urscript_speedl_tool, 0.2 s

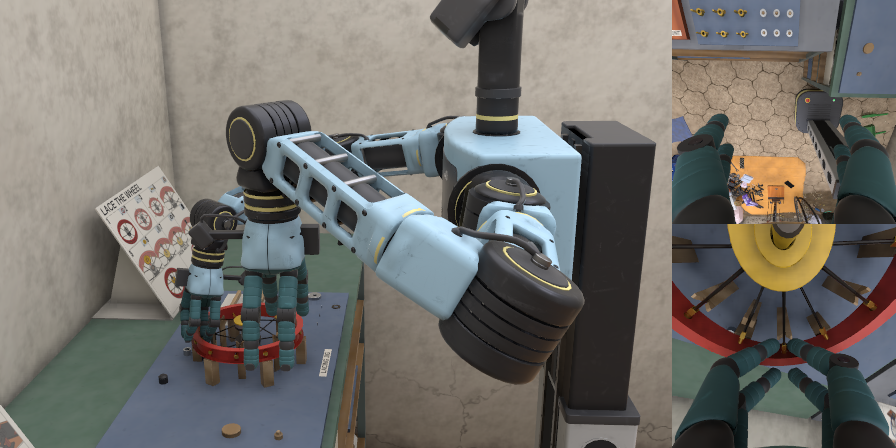R -275 590 1216, -19 97 -14, 41 -5 -91, 7, tips 19 -12 131, 19 11 131, -19 12 130, -19 -11 131. L -72 350 726, 0 100 0, 8 0 100, 112, tips 19 66 131, 19 -66 131, -19 -66 131, -19 66 131. Base. Camera 683, -1 30 95, 100 2 0

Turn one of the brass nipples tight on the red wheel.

speedl(in_tool([0.000, 0.003, 0.008, 0.10, -0.01, -0.07]), a=5) # right
rq_move(232) # right
set_thumb([0.000, 0.000, 0.000]) # right
set_index([0.000, 0.000, 0.000]) # right
set_middle([0.000, -0.005, -0.001]) # right
set_ring([0.000, 0.000, 0.000]) # right
speedl(in_tool([0.000, -0.002, 0.001, 0.00, 0.00, 0.00]), a=5) # left
rq_move(0) # left
set_thumb([0.000, 0.000, 0.000]) # left
set_index([0.000, 0.000, 0.000]) # left
set_middle([0.000, 0.000, 0.000]) # left
set_ring([0.000, 0.000, 0.000]) # left
set_base([0.000, 0.000, 0.00])
